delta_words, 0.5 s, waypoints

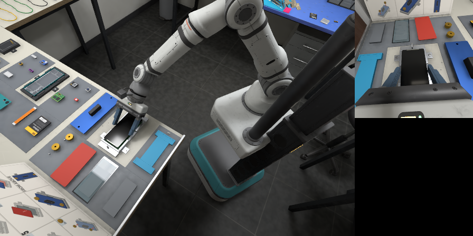R -169 663 357, -39 70 -60, -84 -1 54, 72. Base. Camera 700, 6 85 52, 100 -7 0

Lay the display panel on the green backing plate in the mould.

R right 1 down 11 near 1 tipaway 0 close 5 B500500500
